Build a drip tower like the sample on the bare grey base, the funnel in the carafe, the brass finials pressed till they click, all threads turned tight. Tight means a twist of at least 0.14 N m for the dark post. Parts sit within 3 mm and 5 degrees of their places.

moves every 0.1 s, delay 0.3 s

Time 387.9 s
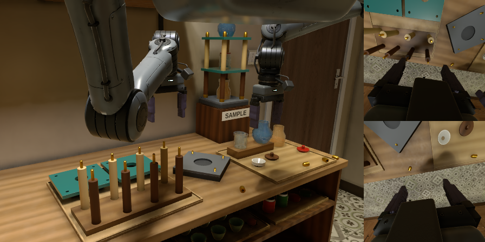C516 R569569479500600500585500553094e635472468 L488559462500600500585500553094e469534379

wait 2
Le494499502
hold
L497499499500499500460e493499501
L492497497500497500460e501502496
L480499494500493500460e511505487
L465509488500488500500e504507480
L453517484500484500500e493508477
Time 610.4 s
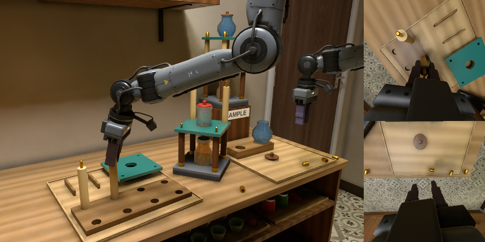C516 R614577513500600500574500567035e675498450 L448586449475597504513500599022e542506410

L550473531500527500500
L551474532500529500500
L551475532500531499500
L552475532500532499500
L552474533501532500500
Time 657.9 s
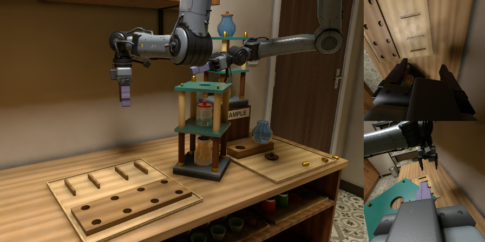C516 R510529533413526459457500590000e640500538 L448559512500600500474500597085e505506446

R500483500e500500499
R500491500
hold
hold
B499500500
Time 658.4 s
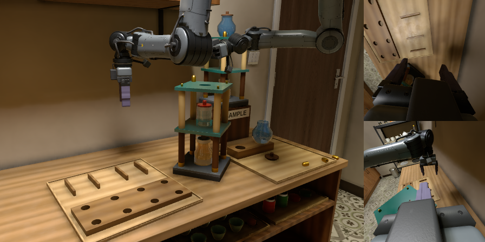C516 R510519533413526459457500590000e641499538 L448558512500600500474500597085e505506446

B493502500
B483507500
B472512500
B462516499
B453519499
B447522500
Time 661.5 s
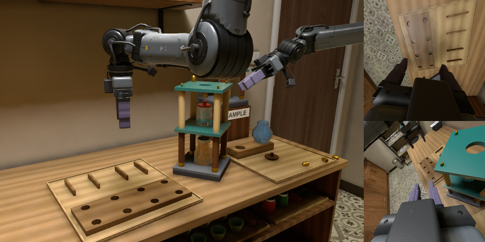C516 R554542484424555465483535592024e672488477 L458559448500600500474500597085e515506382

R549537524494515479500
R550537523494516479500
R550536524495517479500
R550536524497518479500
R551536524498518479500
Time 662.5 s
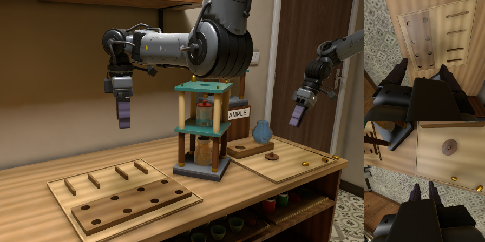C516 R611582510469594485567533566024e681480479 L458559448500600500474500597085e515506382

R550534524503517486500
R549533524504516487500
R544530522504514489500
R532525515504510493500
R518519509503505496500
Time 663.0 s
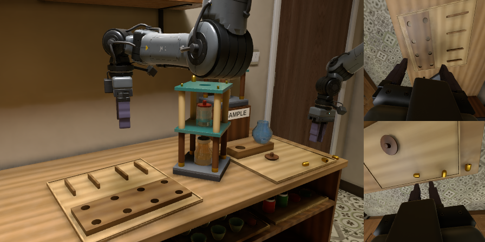C516 R639601523493600496592508539024e677484479 L458559448500600500474500597085e515506382

R507511503501502498500
hold
hold
hold
hold
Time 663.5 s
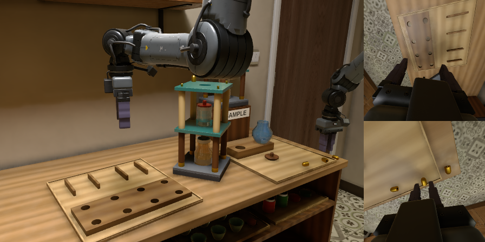C516 R648610528500600500595500530024e672487480 L458559448500600500474500597085e515506382

hold
R500500501
hold
R499500501
hold
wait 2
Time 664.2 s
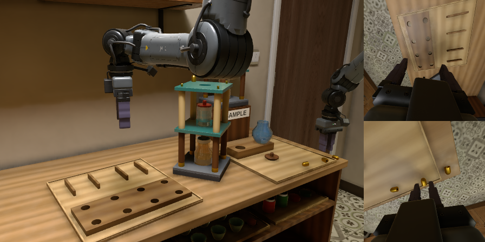C516 R648610528500600500595500530024e672487480 L458559448500600500474500597085e515506382

R499506499
R499514499500499500500
R498519498
R499520499
R499517499
R500511500
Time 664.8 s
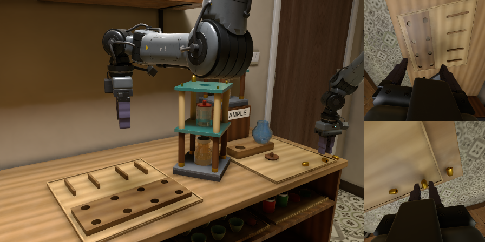C516 R648615528500600500595500531024e667489481 L458559448500600500474500597085e515506382

R501506500
hold
hold
R500500500500500500476
hold
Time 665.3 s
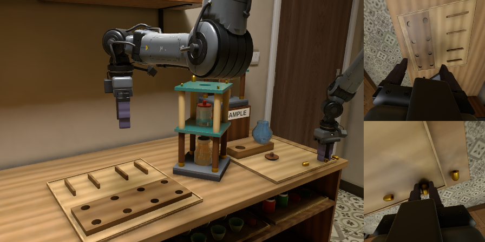C516 R647621528500600500595500531024e661492483 L458559448500600500474500597085e515506382

hold
hold
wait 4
R499490500501499500500
R496480500502499502500
R483472500505498506500
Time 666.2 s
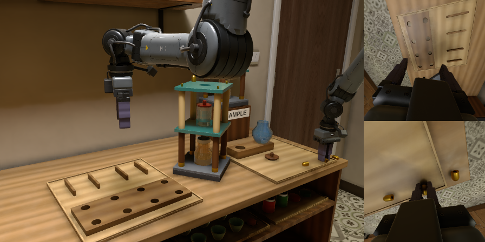C516 R647621528500600500595500531016e661492483 L458559448500600500474500597085e515506382

R466466499508496509500
R455463497511494511500
R452462498513493513500
R451462498514493515500
R451461499515494515500
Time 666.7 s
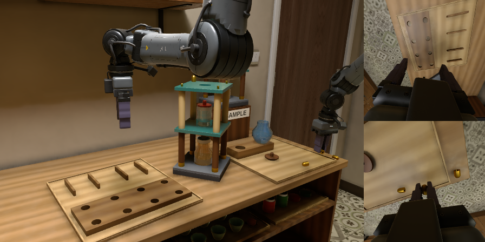C516 R637607528490599510593506536016e677485474 L458559448500600500474500597085e515506382

R451460499516493515500
R451460499517493515500
R451460499518494515500
R451459498518494514500
R452458498519494514500
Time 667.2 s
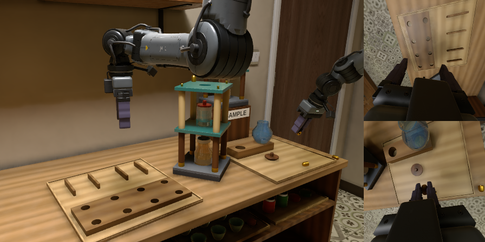C516 R610585527462586533584517551016e686480465 L458559448500600500474500597085e515506382

R452458498519495514500
R453459497519496513500
R453458498520496513500
R453457497519496513500
R454457496519497512500e479516493
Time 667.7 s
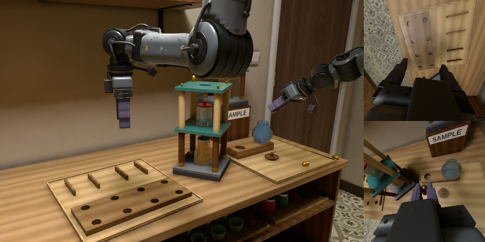C516 R583562526438558554573517566016e683485456 L458559448500600500474500597085e515506382

R454458496518498511500
R455458496517498510500
R456461496515499510500
R459469496513499508500
R472489497509500505500
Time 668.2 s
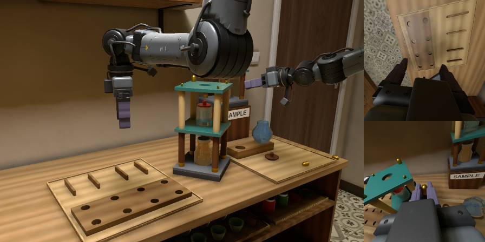C516 R557538524426520564567507574016e671494452 L458559448500600500474500597085e515506382

R487507499505500503500
R496510498
hold
hold
hold
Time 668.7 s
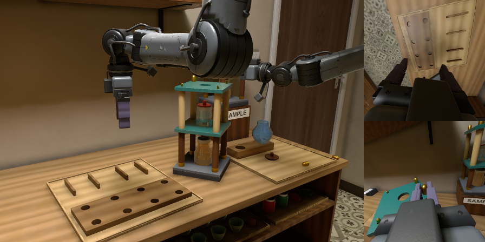C516 R542530523425501566566500575016e659500451 L458559448500600500474500597085e515506382

hold
R500503501500500501500
R500506501
R500507500
R501506500
hold
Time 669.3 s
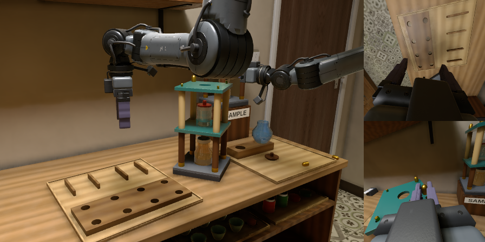C516 R542531523424500565565501576016e659500451 L458559448500600500474500597085e515506382

hold
hold
R499503499
R499506499
R500505500
hold
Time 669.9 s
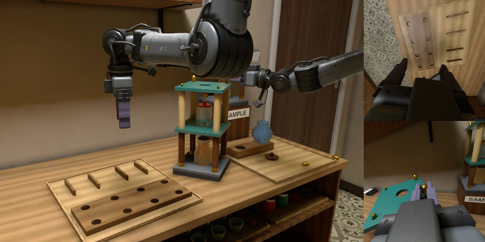C516 R542533523424500565565501576016e658500451 L458559448500600500474500597085e515506382

hold
hold
R500503499
R500507499
hold
hold
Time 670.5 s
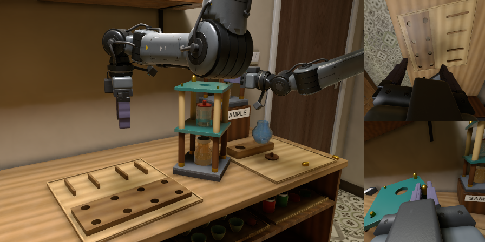C516 R542535523424500565565501576016e657501451 L458559448500600500474500597085e515506382

hold
R501501500
R500501500500500499511
R500500500
R500500500500500500500
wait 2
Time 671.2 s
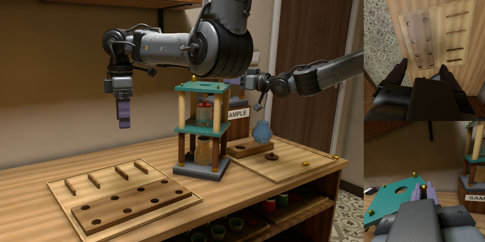C516 R542536523424500565565500576016e657501451 L458559448500600500474500597085e515506382

hold
R500499500
R500492500
R500486500
R498484501
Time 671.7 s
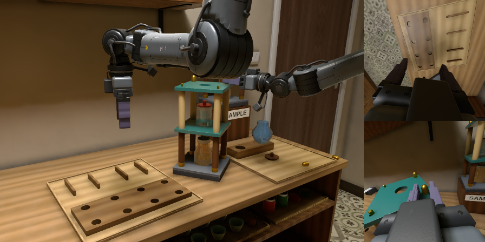C516 R542536523424500565565500576027e657501451 L458559448500600500474500597085e515506382

R496485503
R497491503
R499497501
hold
R500500500500500500473
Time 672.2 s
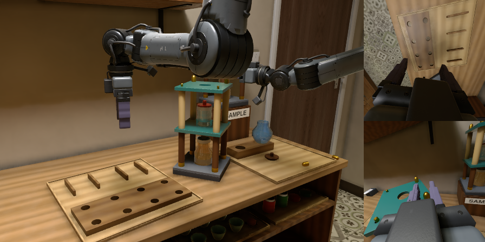C516 R541529524424500565565500576027e658500451 L458559448500600500474500597085e515506382

R500500500
hold
hold
hold
hold
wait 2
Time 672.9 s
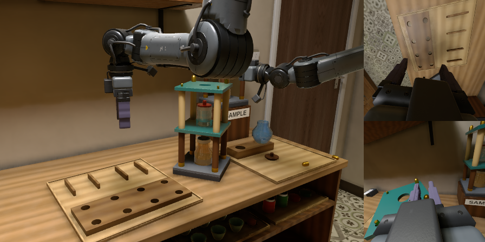C516 R541529524424500565565500576009e658500451 L458559448500600500474500597085e515506382

R500502500
R500504500
R500506500
R500506499
R501504499499500499500
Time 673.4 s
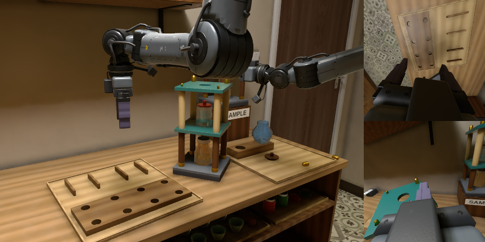C516 R541530524424500565565500576000e658500451 L458559448500600500474500597085e515506382

hold
hold
hold
R501507498
R502509497498500498500
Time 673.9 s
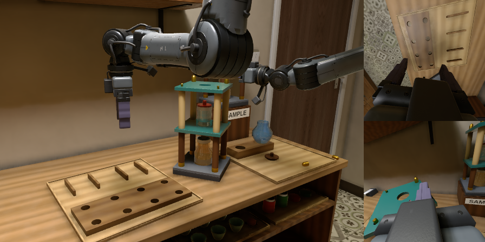C516 R541531524424500565565500576000e658500451 L458559448500600500474500597085e515506382

R503513496497500497500
R504516495497500496500
R504516495
R503515495
R502509497498500498500
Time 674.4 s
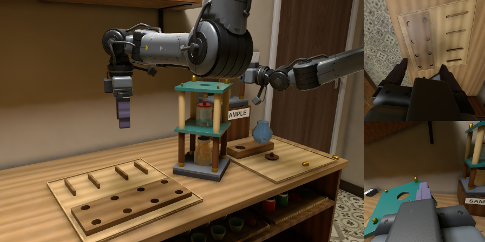C516 R541531524425500566566500575000e658500451 L458558448500600500474500597085e515506382

R500504499499500499500
R500503499
hold
hold
R501493499499500498532
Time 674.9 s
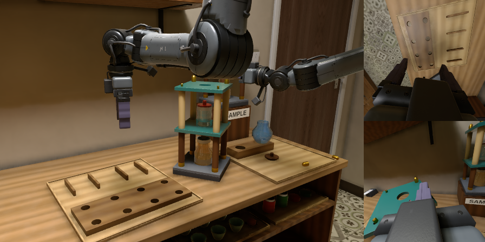C516 R541531524425499566566500575000e658501451 L458559448500600500474500597085e515506382

R503486499499500495500
R515490500499502488500
R529504500499503479500e529486505
R538525498499502473500
R540541499498500471500
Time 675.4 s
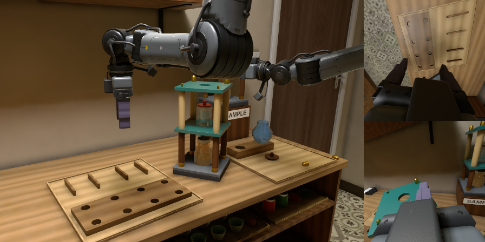C516 R544527524426508567566495575005e663499451 L458558448500600500474500597085e515506382

R540548498497499470500
R539547498497498469500
R538545498496496469500
R538544498494495470500
R538543497493494470500
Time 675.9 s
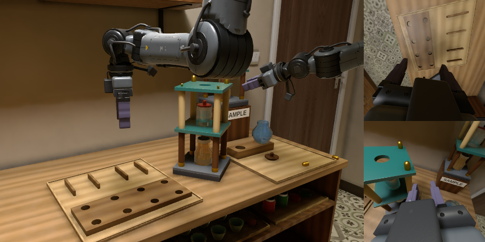C516 R565548522442548565554464576032e675491454 L458559448500600500474500597085e515506382

R537542496492493471500
R537542496491491472500
R538541496490490472500
R539541496488489473500
R540542495486489474500
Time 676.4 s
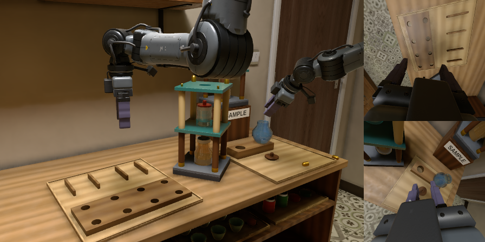C516 R586572520471582550519454587032e678488462 L458559448500600500474500597085e515506382

R542543495485488475500
R542543494484488477500
R541542494484489480500
R538539495486490483500
R527531496490492488500
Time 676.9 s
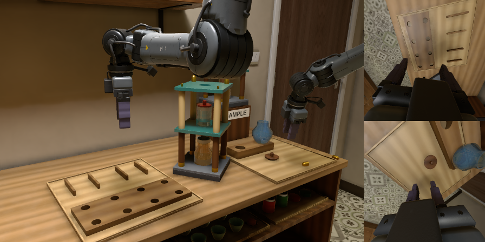C516 R609596518508597523480478596032e670492468 L458559448500600500474500597085e515506382

R515522497494496494500
R506511499497499497500
hold
R500500501
hold
